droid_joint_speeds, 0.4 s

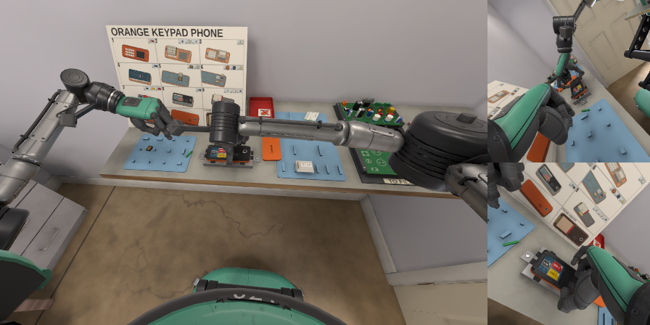R joints 82 15 -89 103 38 -89 86, 469 77 30, 0 -2 -100, 100 4 0, 32, tips 16 14 109, 16 80 110, 6 43 74, -10 40 66, -22 39 59. L joints 38 49 -16 82 111 -92 -76, 482 262 66, 1 -39 -92, -1 92 -39, 0, tips 21 -44 80, 17 -48 125, 6 -44 74, -10 -40 66, -22 -39 60. Torso joints 241. Base. Head 5 46. Camera 134 7 430, 59 6 -80, 8 -100 -1

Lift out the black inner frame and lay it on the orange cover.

[-0.03, 0.00, -0.02, -0.02, -0.04, 0.03, 0.01, 0.66, 0.000, 0.000, 0.000, 0.000, 0.000, 0.000, 0.000, 0.000, 0.000, 0.000, 0.000, 0.000, 0.000, 0.000, 0.000, 0.00, 0.00, 0.00, 0.00, 0.00, 0.00, 0.00, 1.00, 0.000, 0.000, 0.000, 0.000, 0.000, 0.000, 0.000, 0.000, 0.000, 0.000, 0.000, 0.000, 0.000, 0.000, 0.000, 0.000, 0.000, 0.000, 0.000, 0.00, 0.00]
